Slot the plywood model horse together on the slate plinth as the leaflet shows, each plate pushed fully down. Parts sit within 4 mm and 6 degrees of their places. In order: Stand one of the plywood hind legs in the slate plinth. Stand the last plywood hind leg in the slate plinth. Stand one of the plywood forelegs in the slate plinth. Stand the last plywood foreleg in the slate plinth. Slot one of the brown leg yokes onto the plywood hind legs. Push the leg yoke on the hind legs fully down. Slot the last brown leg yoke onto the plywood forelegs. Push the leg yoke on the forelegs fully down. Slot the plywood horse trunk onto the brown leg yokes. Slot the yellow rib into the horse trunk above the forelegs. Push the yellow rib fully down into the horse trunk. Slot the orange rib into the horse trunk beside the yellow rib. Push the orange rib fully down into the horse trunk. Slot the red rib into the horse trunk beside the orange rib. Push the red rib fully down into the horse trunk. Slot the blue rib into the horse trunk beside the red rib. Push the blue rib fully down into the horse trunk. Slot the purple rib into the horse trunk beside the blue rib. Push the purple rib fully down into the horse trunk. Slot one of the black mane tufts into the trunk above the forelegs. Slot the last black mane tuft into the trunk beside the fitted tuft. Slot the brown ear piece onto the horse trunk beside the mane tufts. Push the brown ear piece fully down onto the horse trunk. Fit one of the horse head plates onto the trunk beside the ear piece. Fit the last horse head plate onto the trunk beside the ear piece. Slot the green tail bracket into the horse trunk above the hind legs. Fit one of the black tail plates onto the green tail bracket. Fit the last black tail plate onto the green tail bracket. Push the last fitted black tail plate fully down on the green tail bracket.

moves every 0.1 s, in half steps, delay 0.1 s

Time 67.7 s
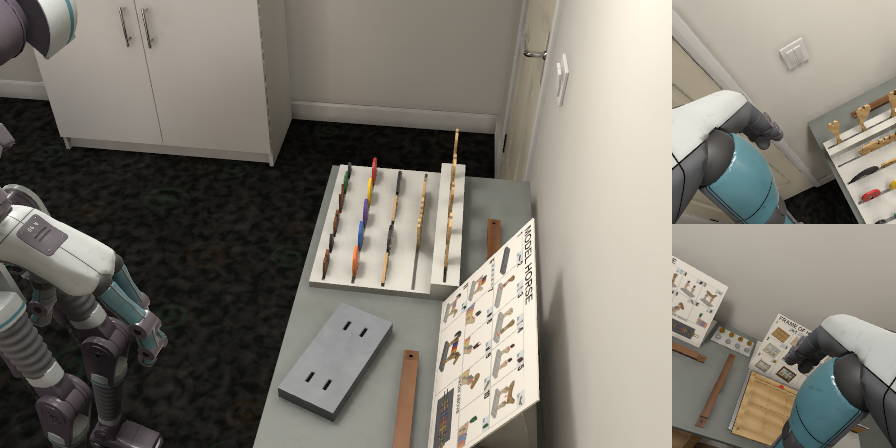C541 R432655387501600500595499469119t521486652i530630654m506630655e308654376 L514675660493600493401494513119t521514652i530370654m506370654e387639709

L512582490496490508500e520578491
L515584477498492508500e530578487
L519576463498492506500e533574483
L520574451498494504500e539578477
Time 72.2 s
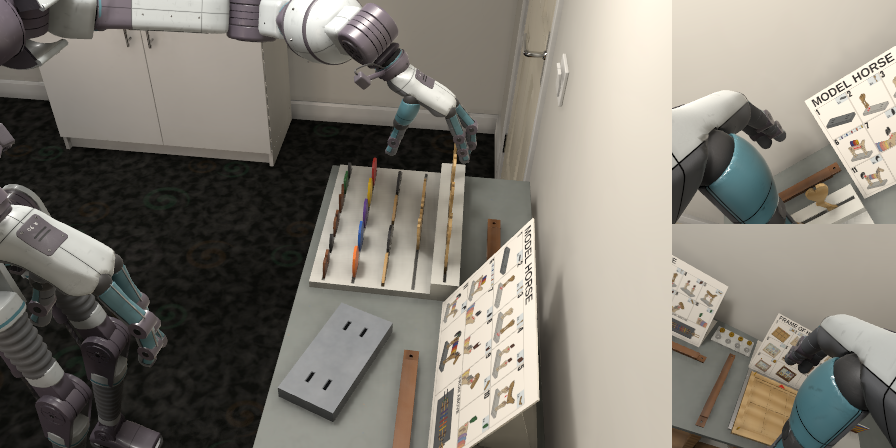C541 R432655387501600500595499469119t521486652i530630654m506630655e308654376 L545704542503600499401503516119t521512652i534375655m509372654e453679639

L556618492t500490501i500510500m500510500e501540470
L542618494t500489500i500510500m500511500e495540480
L520596499t500489500i500510500m500511500
L506570500t500490500i500510500m500511500
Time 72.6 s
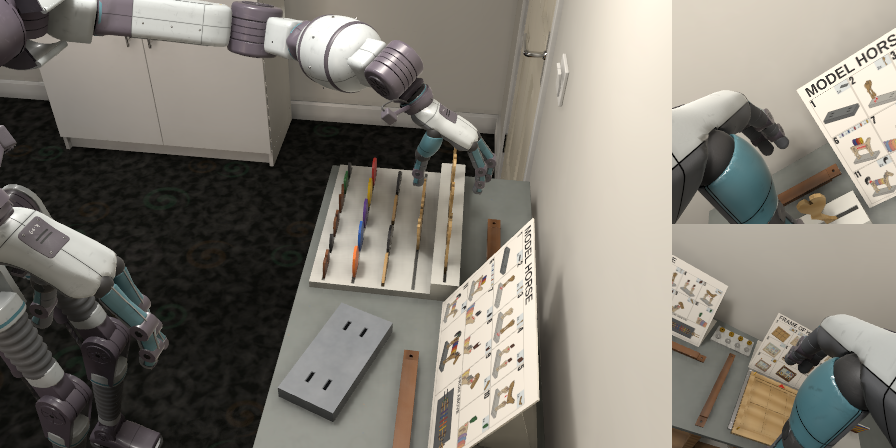C541 R433655387500600500595500469119t521486652i530630654m506630655e308655376 L556724540502600500401502516093t522500654i534388655m509385654e454686632

L500534502t500490500i500510500m500510500
L498514500t500490500i500511500m500511500
Lt500490500i500511500m500511500
Lt500490500i500511500m500511500
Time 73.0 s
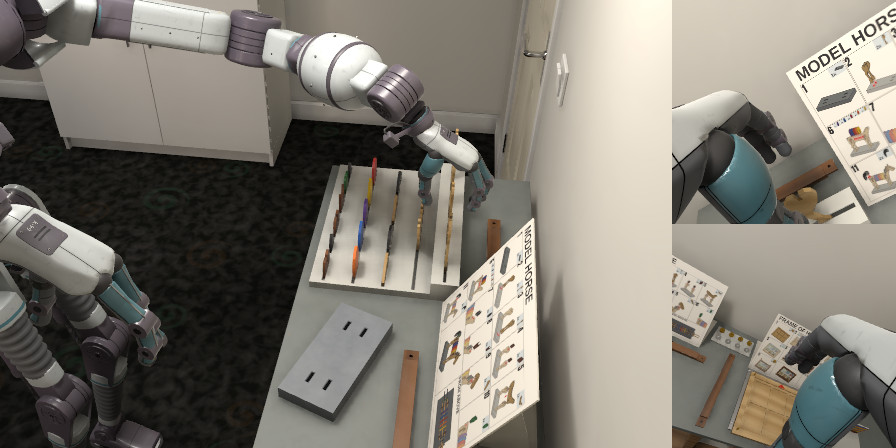C541 R432655387501600500595499469119t521486652i530630654m506630655e308654376 L556733540503600499401503517066t522487654i534402655m509398654e453690632

Lt500491500i500511500m500511500
Lt500491500i500506500m500511500
Lt500490500i500506500m500505500
Lt500490500m500505500
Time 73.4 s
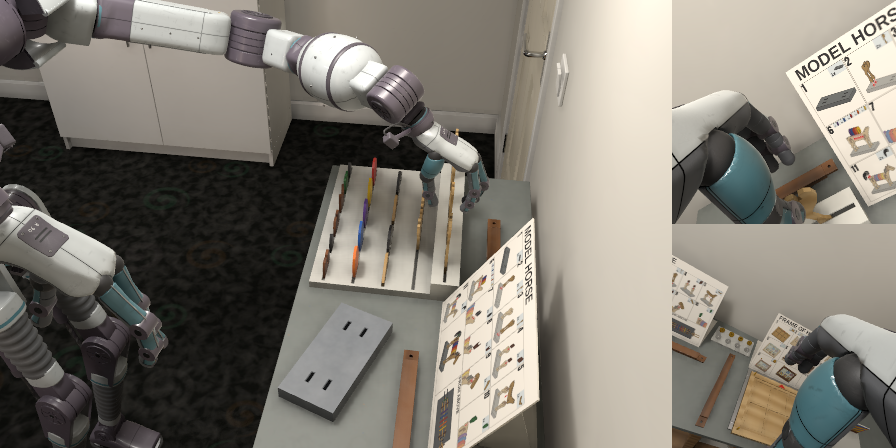C541 R432655387501600500595499469119t521486652i530630654m506630655e308654376 L557734540503600499401503517041t522475654i534415655m509413655e453690632

Lt500497499i500504499m500503499
L502500500t501487497i499509498m500510498
Lt500498500i500501500m500502500
Lt500493498i500503499m500502499
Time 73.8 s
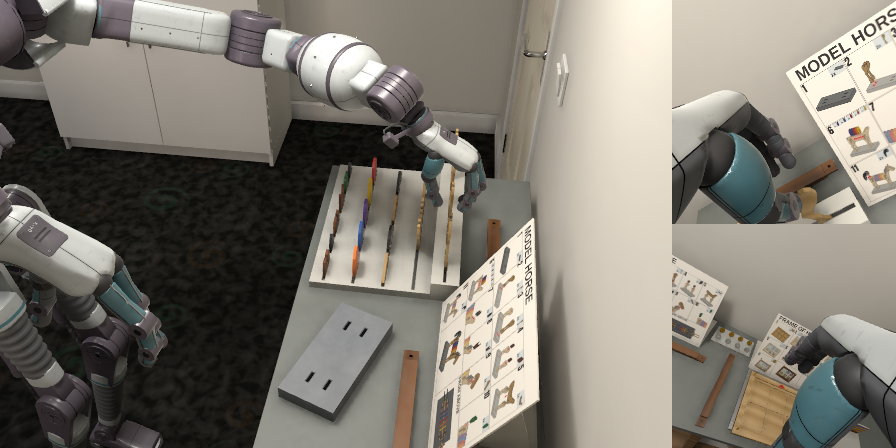C541 R432655387501600500595499469119t521486652i530630654m506630655e308654376 L557733540503600499401503517025t522466653i533421654m509419654e453690632

L502508504t499504501i501496501m500497501
L506526510502500498500
L509544514
L506554510
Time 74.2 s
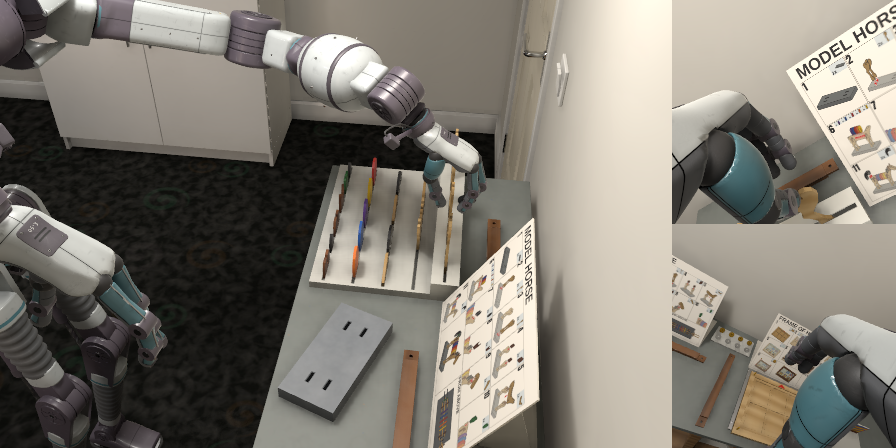C541 R432655387501600500595499469119t521486652i530630654m506630655e308654376 L557735541504600500401504517024t522464653i534420655m509420654e452690632

L504554506
L500546502
L500530500
L500514500
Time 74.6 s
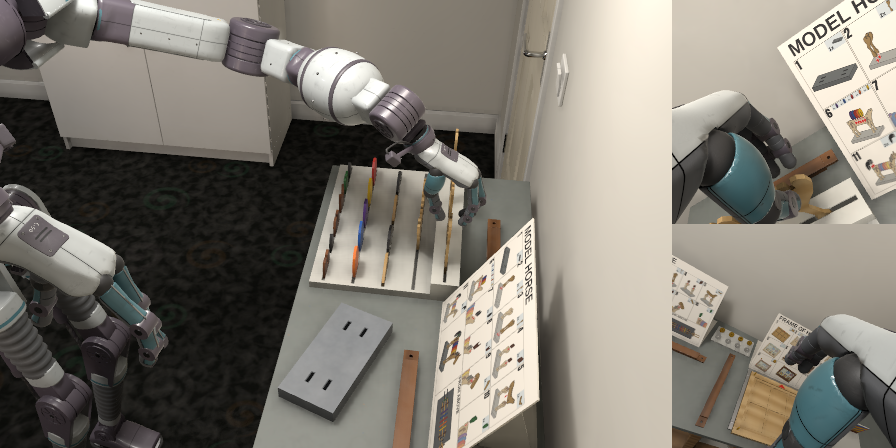C541 R432655387501600500595499469119t521486652i530630654m506630655e308655376 L558746542504600500401504517026t521465653i534419655m509419654e451695631

hold
hold
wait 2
L498504498t500499500i500502500m500501500
L498506498t500495500i500506500m500504500
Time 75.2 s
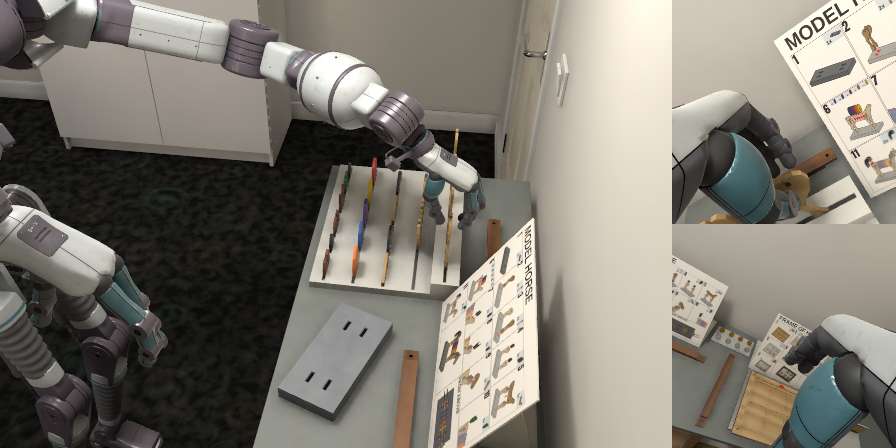C541 R432655387501600500595499469119t521486652i530630654m506630655e308654376 L558748542504600500401504517026t521465653i534419655m509419654e451696631

Le502494500
Lt500496500i500506500m500505500
Lt500497500i500506500m500505500
Lt500497500i500506500m500505500
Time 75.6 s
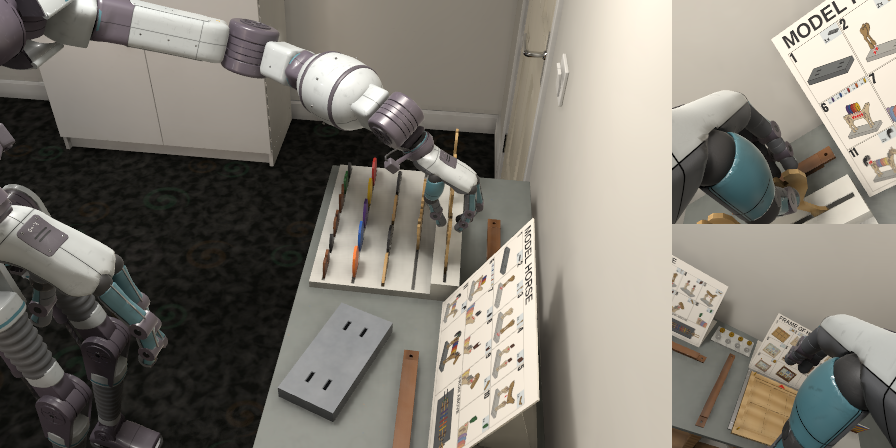C541 R432655387501600500595499469119t521486652i530630654m506630655e308654376 L558748542504600500401504517016t521461653i534425655m509423654e451695631

Lt500497500i500506499m500505500
L500498500t500496500i500506499m500505500
Lt500496500i500505500m500505500
Lt500501500i499500500m500505500
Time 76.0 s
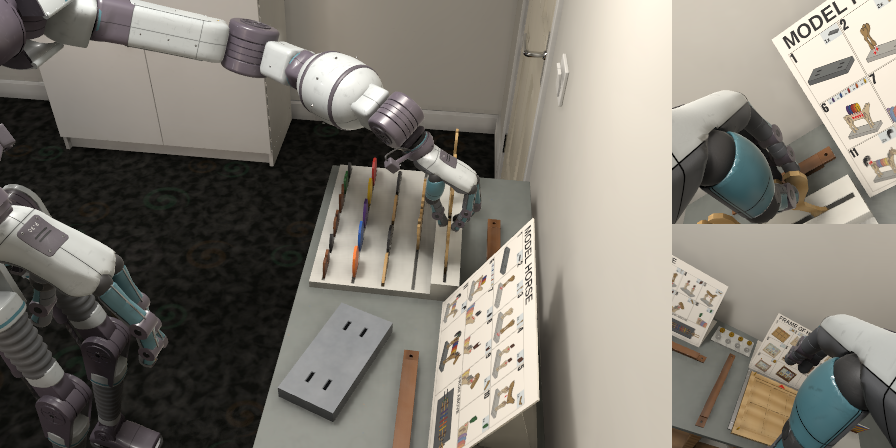C541 R432655387501600500595499469119t521486652i530630654m506630655e308654376 L558748542504600500401504517006t522457653i534433654m509430654e451695631

Lt500496499i499502499m500501499
Lt501484495i498508497m500505497
Lt503473490i497513495m499509494
Lt503471488i496514493m499512493
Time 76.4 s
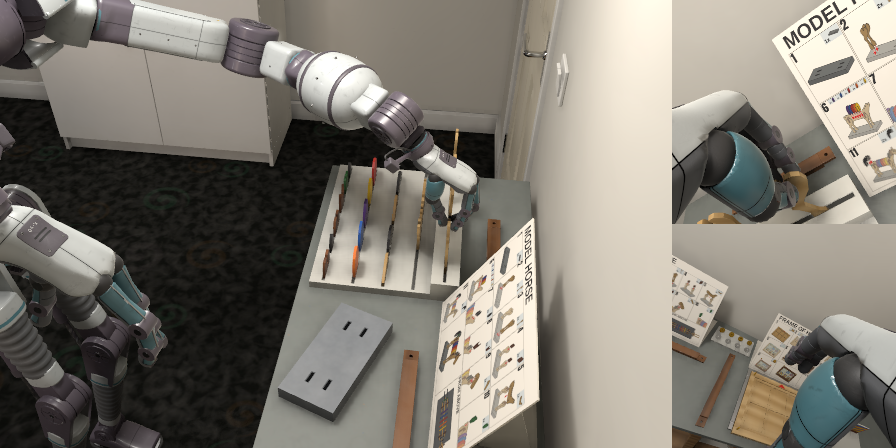C541 R432655387501600500595499469119t521486652i530630654m506630655e308654376 L558748542504600500401504517002t522456653i534434655m509433654e451695631

L500496500i496515493m499513493
L500480500
L500458500
L496440498502502500500m497512494
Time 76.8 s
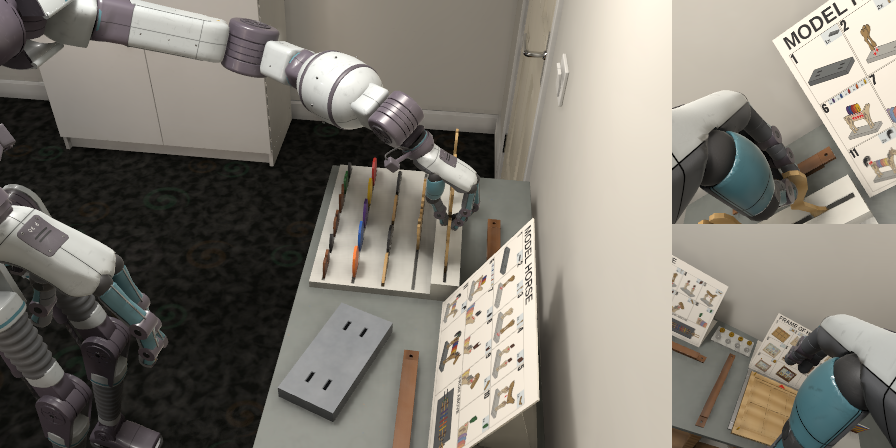C541 R432655387501600500595499469119t521486652i530630654m506630655e308654376 L558747542504600500401504517000t521454652i533434654m510433653e451695631

L488432490
L463430471500508500500
L434434450500512502500e504480512
L412450435500516502500e502488508
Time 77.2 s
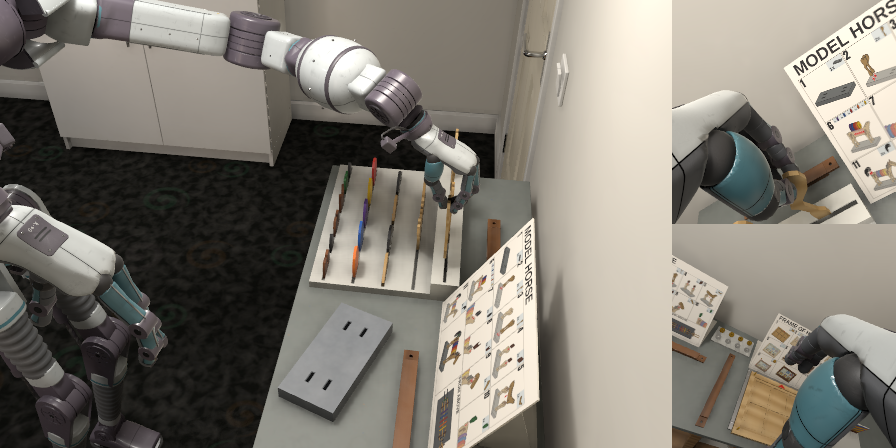C541 R432655387501600500595499469119t521486652i530630654m506630655e308654376 L555734540504600500402504519000t521454652i533434654m508433653e452690633

L403464426500518502500e502496502
L399480422500518502500e500506494
L397490422500520502500e500510490
L397494420500520502500e499512484
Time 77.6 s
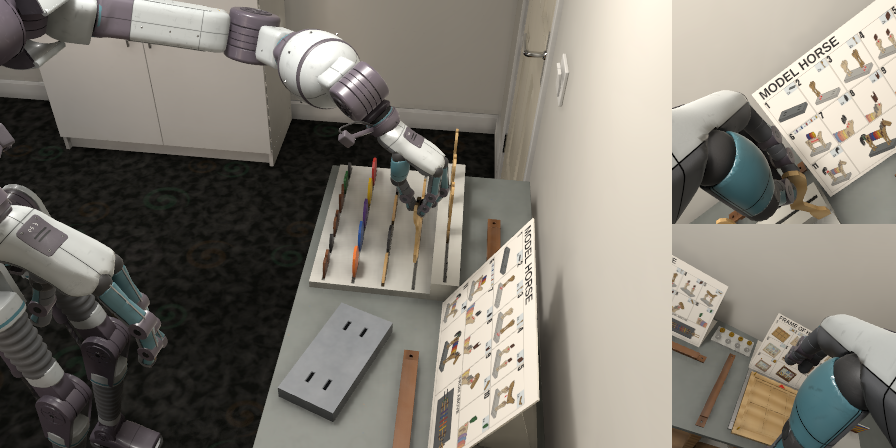C541 R432655387500600500595500469119t521486652i530630654m506630655e308655376 L536726526504600500405504530000t521453652i533434654m508433653e452690634

L397500420500520502500e501514480
L395512420498518502500e501520474
L401526426500518502500e499526472
L418546439500514502500e495532474
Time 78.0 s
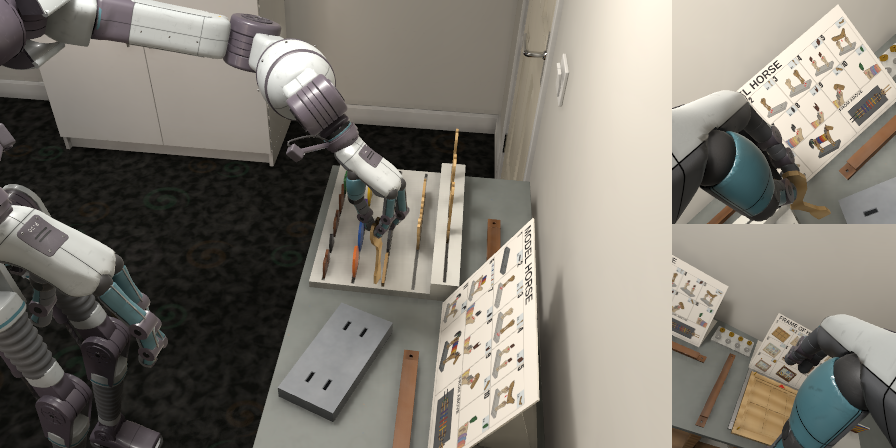C541 R432655387500600500595500469119t521486652i530630654m506630655e308654376 L515726510504600499410504543000t521453652i533434654m508433653e452693630

L440564454500510502500e489536480
L467566475e488534490
L488552490e490524496
L500528500
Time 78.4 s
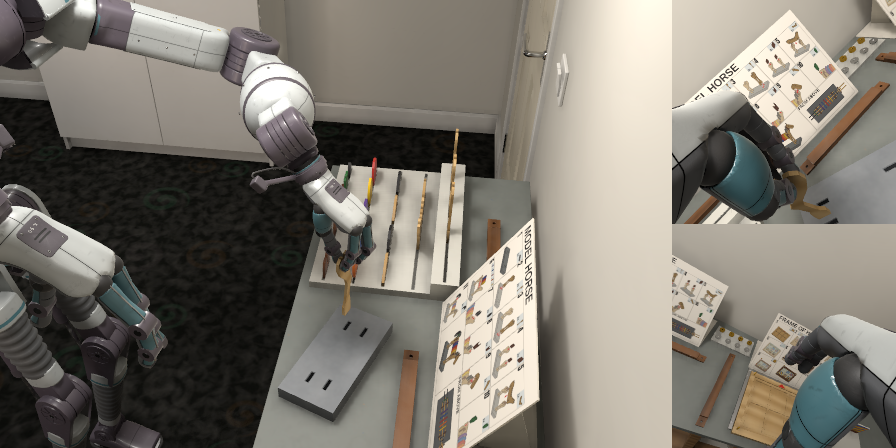C541 R432655387501600500595499469119t521486652i530630654m506630655e308654376 L502737500503600499413503549000t521453652i533434654m508433653e451699626

L500514502
hold
hold
L500500500
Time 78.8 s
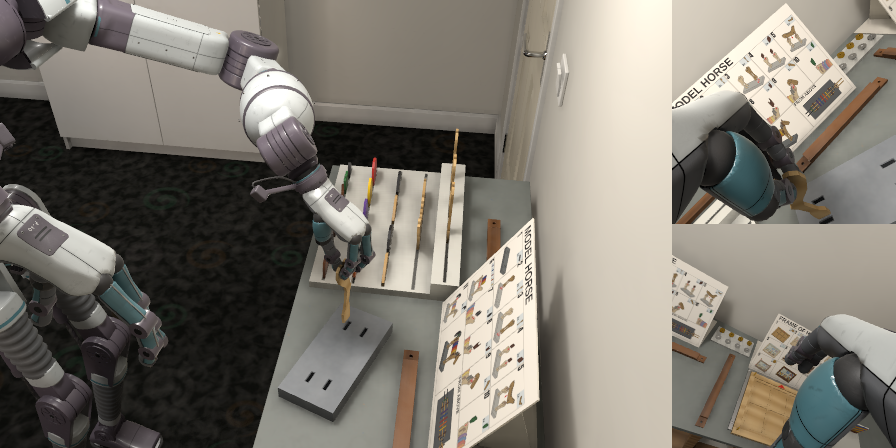C541 R432655387501600500595499469119t521486652i530630654m506630655e308654376 L502741500503600499413503549000t521453652i533434654m508433653e450701626

hold
L502504502
L504512508
L506520510500498502500
L506522508
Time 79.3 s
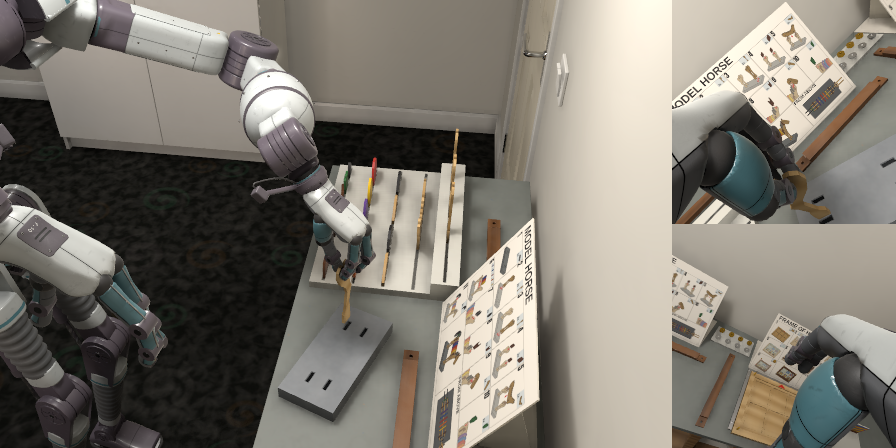C541 R432655387501600500595499469119t521486652i530630654m506630655e308654376 L502742501503600499413503549000t521453652i533434654m508433653e450701626

L504518502
hold
hold
hold
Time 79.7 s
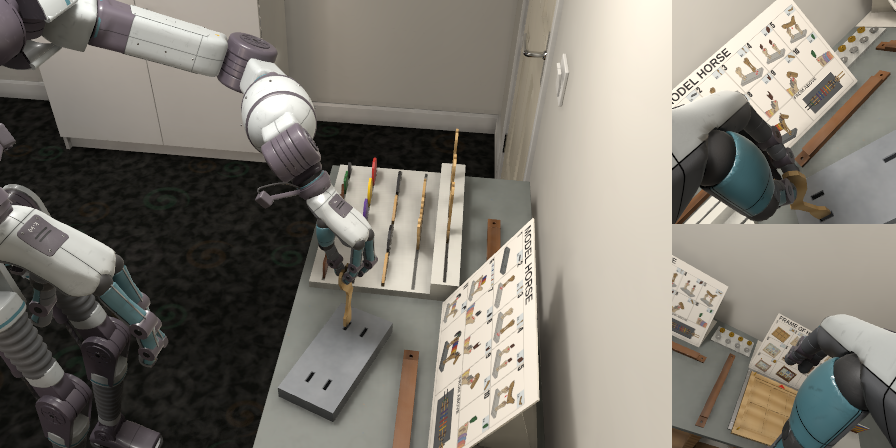C541 R432655387501600500595499469119t521486652i530630654m506630655e308654376 L503745502502600499413502548000t521453652i533434654m508433653e449703627

hold
L498502502502500500500
L498504502
L498506500
L500510500
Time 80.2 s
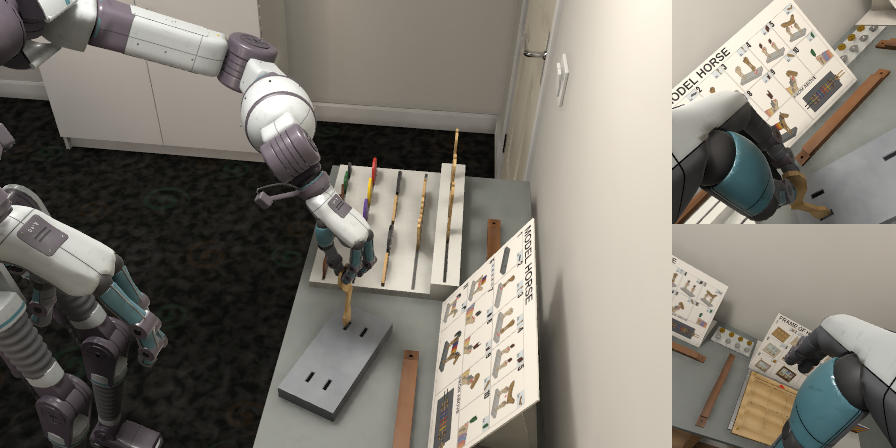C541 R432655387501600500595499469119t521486652i530630654m506630655e308654376 L503746502502600500413502548000t521453652i533434654m508433653e449703627

L500512500
L500512500
L500510500
L500512500
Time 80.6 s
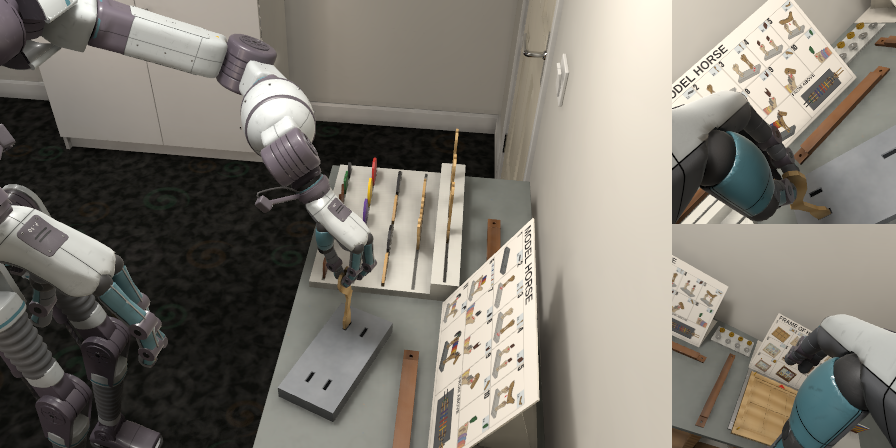C541 R432655387501600500595499469119t521486652i530630654m506630655e308654376 L503748502502600500413502548000t521453652i533434654m508433653e448704627

L500512500
L500512500
L500512500
L500512500
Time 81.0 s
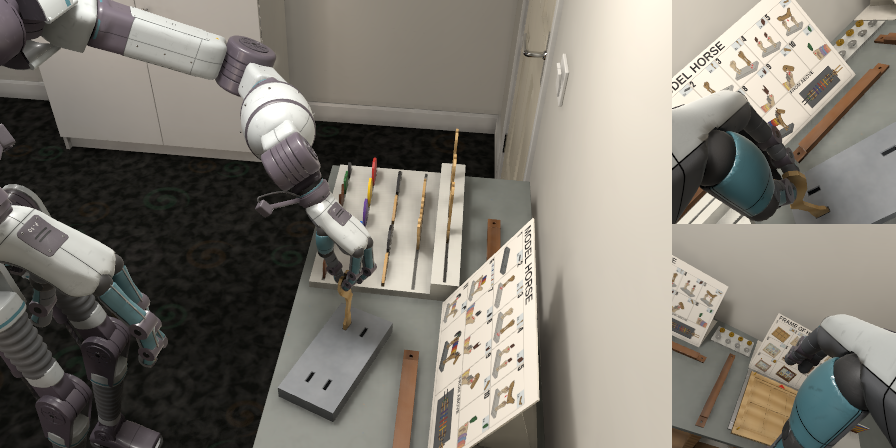C541 R432655387501600500595499469119t521486652i530630654m506630655e308654376 L503750502502600500413502548000t521453652i533434654m508433653e448705627

L500512500
L502508500
L500508500
L500506500
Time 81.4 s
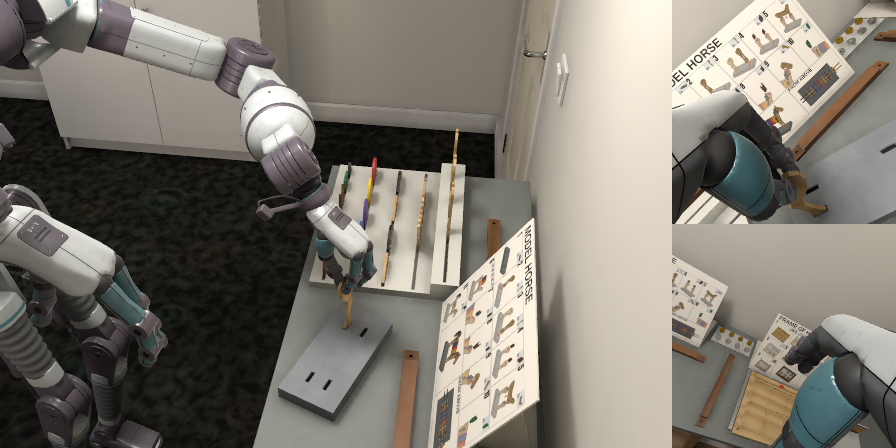C541 R432655387501600500595499469119t521486652i530630654m506630655e308654376 L503753502502600500413502549000t521453652i533434654m508433653e447706626

L500506500
hold
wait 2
Lt502486495i499508497m500506497
Lt500501500i500501500m500501500
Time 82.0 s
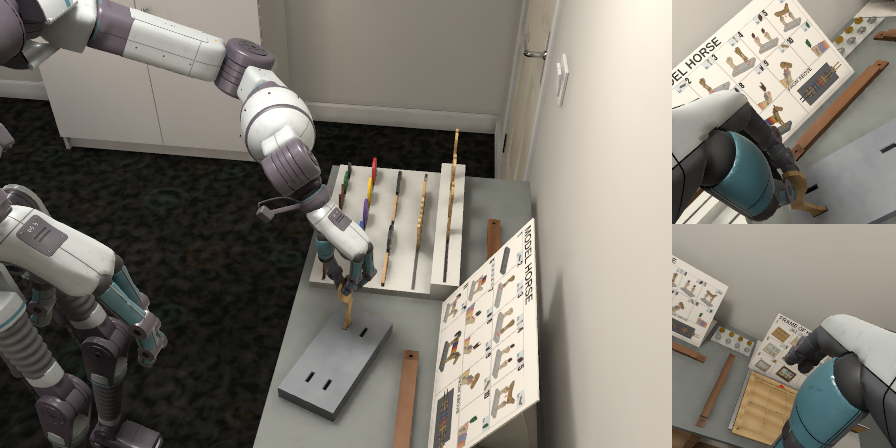C541 R432655387501600500595499469119t521486652i530630654m506630655e308654376 L503753502502600500413502549000t521453652i533434654m508433653e447706626

Li500499500m500499500
hold
Lt500499500i500499500m500499500
Lt500500499i500499500m500499500
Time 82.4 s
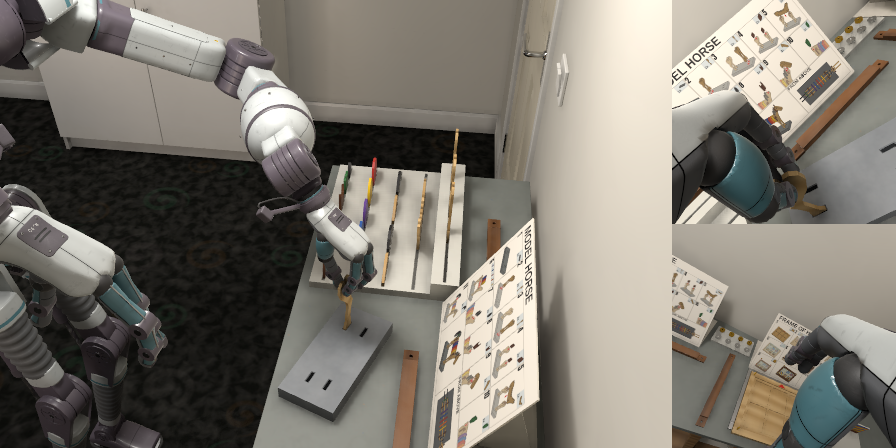C541 R432655387500600500595499469119t521486652i530630654m506630655e308655376 L503753502502600500413502549004t520456653i533432655m509432654e447706626

Lt500504500i500495500m500495500
Lt501505500i500491500m500493500
Li500493500
Lt501501500i500497500
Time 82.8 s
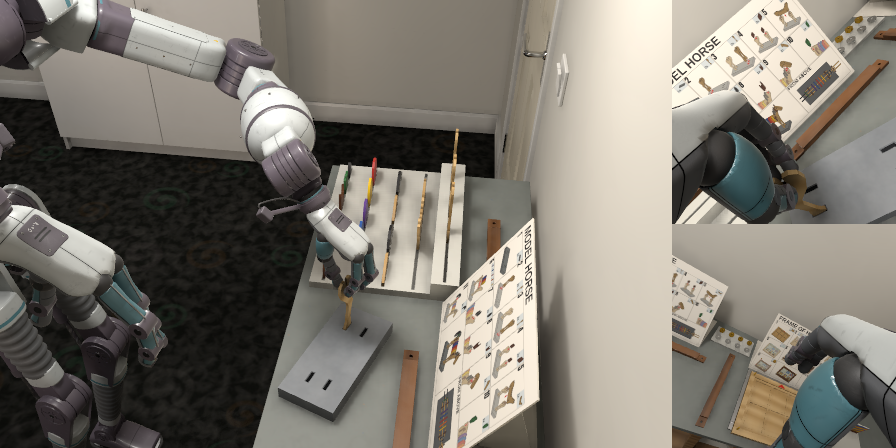C541 R432655387501600500595499469119t521486652i530630654m506630655e308654376 L503753502502600500413502548012t521459653i533428654m509427654e447706626

L500492500
L500474500e508484504
L500456502e510476504
L502448504e512474504
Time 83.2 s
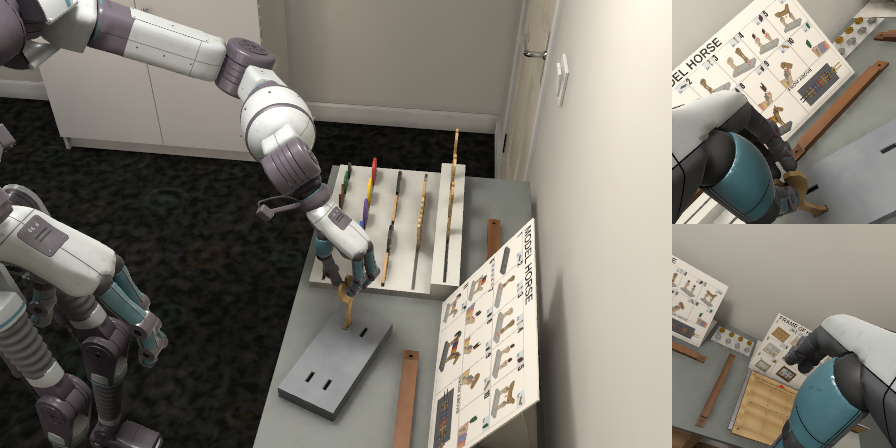C541 R432655387501600500595499469119t521486652i530630654m506630655e308655376 L503751502502600500413502548016t521460653i533424654m509424654e448705627

L511440518e511472514
L530434543500496500500e507466530
L549434570500494500500e502460548
L563444592500492500500i501500500e496460558
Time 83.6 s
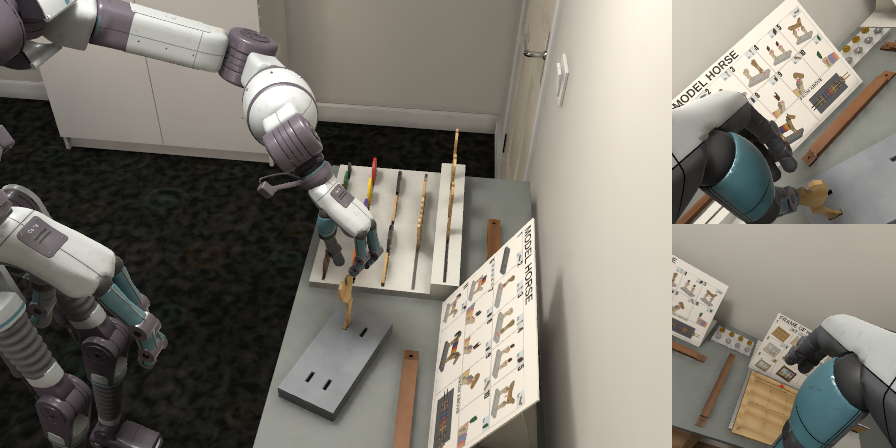C541 R432655387501600500595499469119t521486652i530630654m506630655e308655376 L505740506503600500412503548016t522460653i533424654m509424654e449699630

L568462602500490500500e492468562
L572468605500488500500e488470560
L572470605500488500500e486470557
L572474605500486500500e486472553
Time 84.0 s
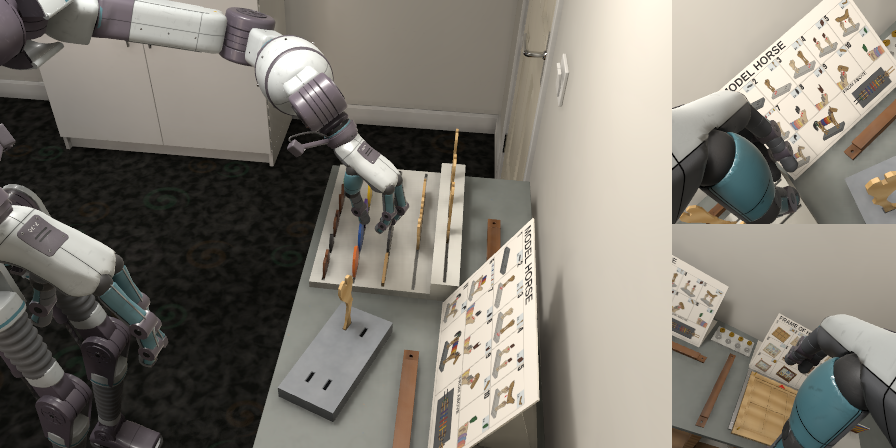C541 R432655387501600500595499469119t521486652i530630654m506630655e308655376 L519730525503600500409503541016t522460653i534425654m509424654e448692642

L572482605500486500500e486476549
L574484605500486500500e486478545
L574482607500486498500
L574484607500486498500
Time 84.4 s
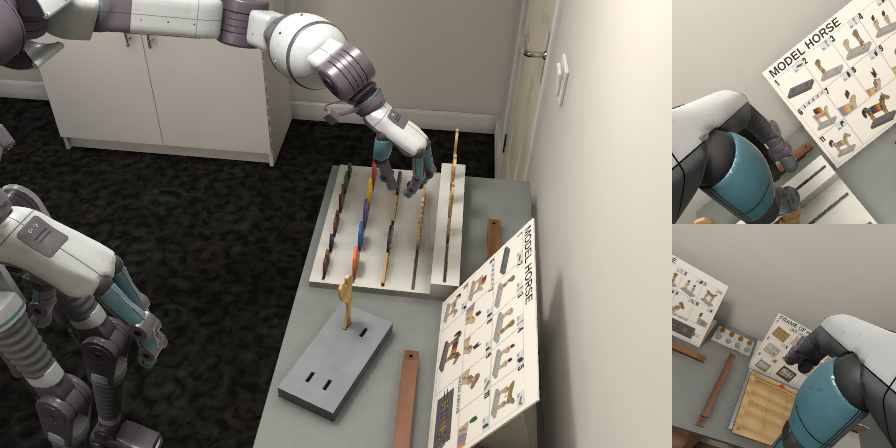C541 R432655387501600500595499469119t521486652i530630654m506630655e308655376 L534726547503600500406503533016t522460653i534425654m509424654e445687652

L572490607500488500500
L574490607500488500500
L574496609502488498500e493480522
L574504607502488498500e495482516
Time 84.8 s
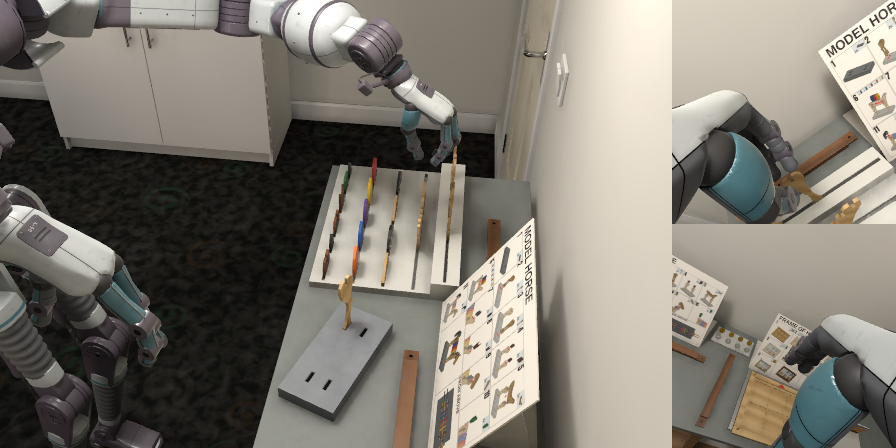C541 R432655387501600500595499469119t521486652i530630654m506630655e308654376 L549723569502600500403502524016t522460653i534425654m509424654e443684658

L570516601500490498500e496490510
L563532592500492498500
L547548568
L525552537
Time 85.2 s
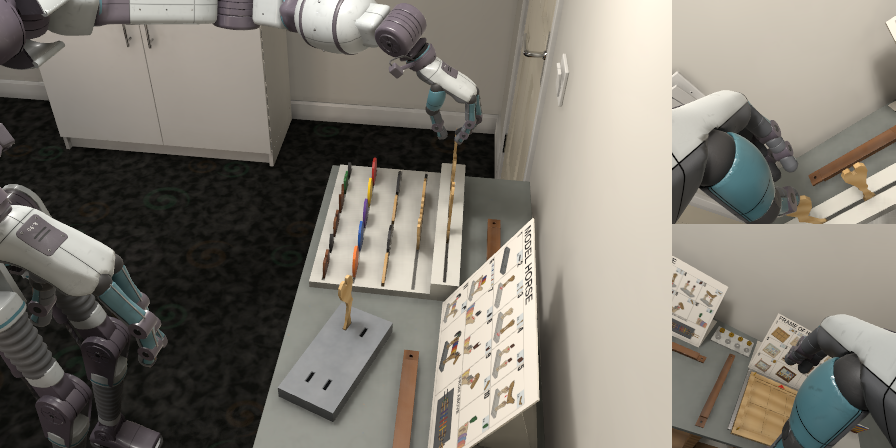C541 R432655387501600500595499469119t521486652i530630654m506630655e308654376 L563726590503600500402503517016t522460653i534425654m509424654e442681660

L508540512
L500520502
hold
hold
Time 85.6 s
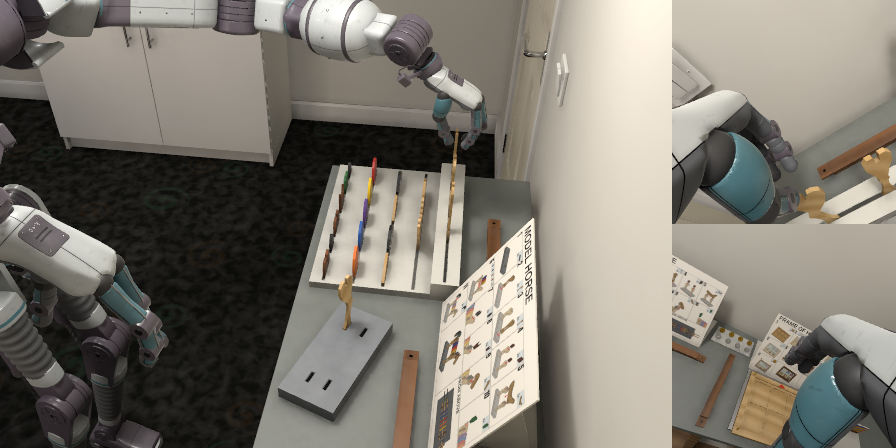C541 R432655387501600500595499469119t521486652i530630654m506630655e308654376 L567734595503600501401503517016t522460653i534425654m509424654e441684660

hold
hold
hold
L502502498
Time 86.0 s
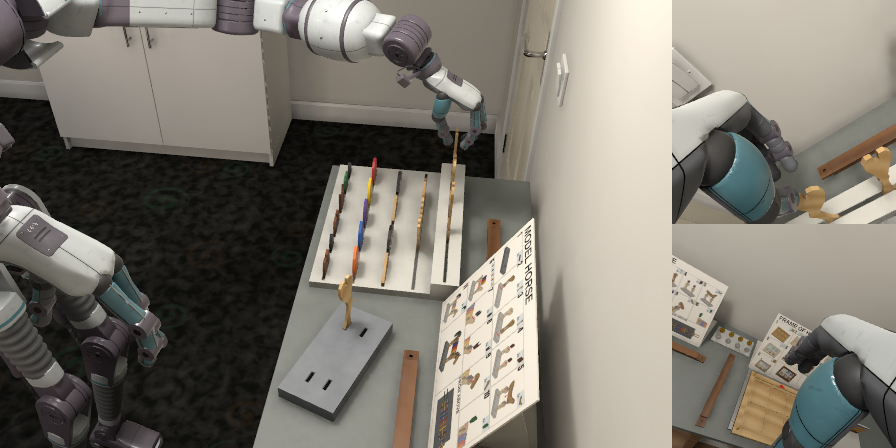C541 R432655387501600500595499469119t521486652i530630654m506630655e308654376 L566734595504600501401504517016t522460653i534425654m509424654e441684660

hold
hold
hold
L498518500
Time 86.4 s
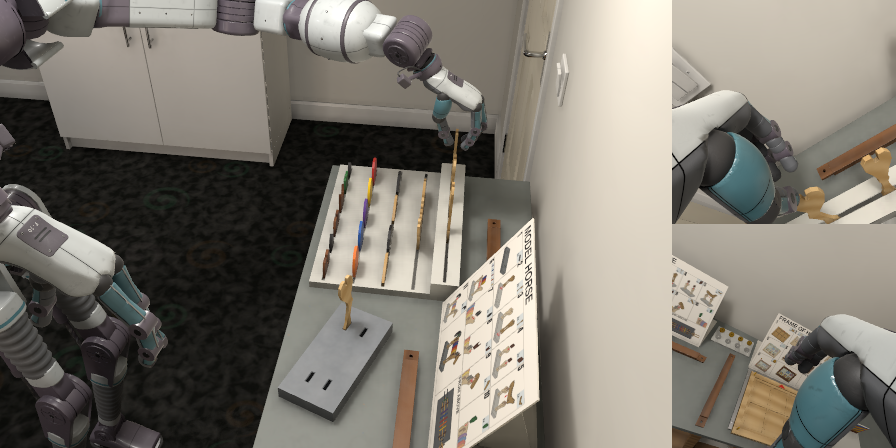C541 R432655387501600500595499469119t521486652i530630654m506630655e308654376 L567734595504600501401504517016t522460653i534425654m509424654e441684660

L496536500
L496552500
L500550500
L500546500
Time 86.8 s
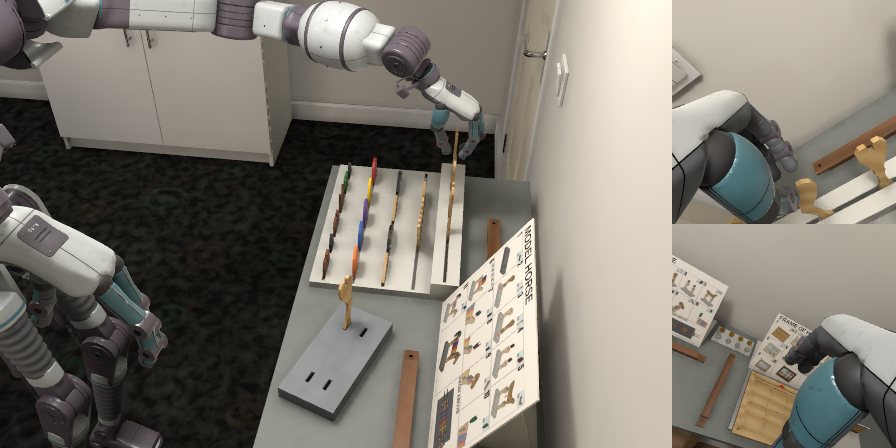C541 R432655387501600500595499469119t521486652i530630654m506630655e308654376 L566741595504600501401503517016t522460653i534425654m509424654e441687660

L500536500
L500518500
hold
hold
